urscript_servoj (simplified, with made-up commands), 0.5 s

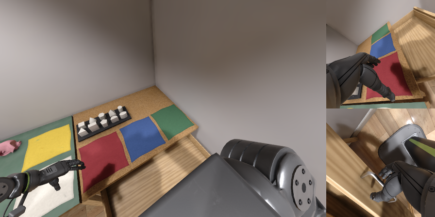R joints -47 25 -48 79 -108 -45 -51, 41 -154 704, 98 15 -14, -14 -1 -99, 50, tips 13 8 104, 18 71 105, 3 70 105, -11 71 102, -23 73 92. L joints 16 57 -26 114 80 -67 -39, 421 222 962, 0 0 -100, -34 94 0, 81, tips 13 10 103, 18 -89 104, 3 -90 105, -11 -90 102, -24 -88 86. Torso joints 825. Base. Camera 117 -43 1496, 58 -38 -72, -55 -84 0
right: servoj([-0.8260, 0.4323, -0.8298, 1.3795, -1.8763, -0.7842, -0.8917])
right: rq_move(97)
right: set_thumb([0.013, 0.008, 0.104])
right: set_index([0.018, 0.071, 0.105])
right: set_middle([0.003, 0.070, 0.105])
right: set_ring([-0.011, 0.071, 0.102])
right: set_little([-0.023, 0.073, 0.092])
left: servoj([0.2798, 0.9869, -0.4516, 1.9852, 1.4040, -1.1739, -0.6854])
left: rq_move(0)
left: set_thumb([0.013, 0.010, 0.103])
left: set_index([0.018, -0.089, 0.104])
left: set_middle([0.003, -0.090, 0.105])
left: set_ring([-0.011, -0.090, 0.102])
left: set_little([-0.024, -0.088, 0.086])
set_torso([0.825])
set_base([0.000, 0.000, 0.0000])

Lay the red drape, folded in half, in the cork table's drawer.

right: servoj([-0.9284, 0.5196, -0.8306, 1.4798, -1.8760, -0.8139, -0.9079])
right: rq_move(98)
right: set_ring([-0.010, 0.071, 0.102])
left: set_middle([0.003, -0.089, 0.105])
set_base([0.000, 0.000, -0.0001])
